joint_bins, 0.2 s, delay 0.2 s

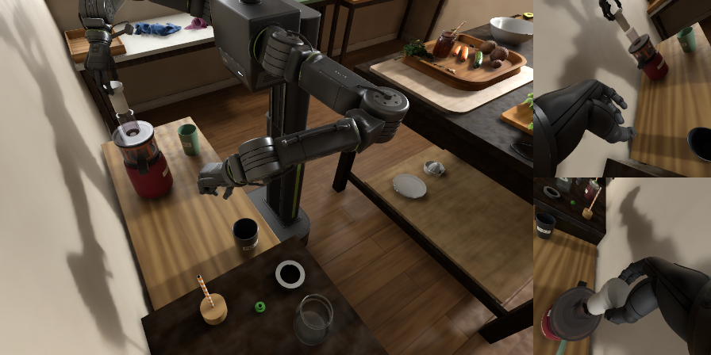R joints 108 47 -100 111 99 -51 5, 490 -74 446, 2 0 -100, 50 86 1, 50, tips 13 8 104, 20 70 106, 5 70 105, -9 36 47, -18 35 42. L joints 107 106 -107 112 122 -62 -57, 373 399 369, 8 -12 -99, -56 81 -14, 21, tips 12 -16 104, 17 -61 105, 4 -38 98, -8 -34 55, -18 -33 50. Torso joints 834. Base. Camera 501 835 887, -35 -58 -73, -86 51 0

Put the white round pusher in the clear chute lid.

125 128 125 130 123 132 130 110 128 128 128 128 128 128 128 128 128 128 128 128 128 128 128 128 128 127 128 128 129 128 64 128 128 128 128 128 128 128 128 128 128 128 128 128 128 128 129 128 128 128
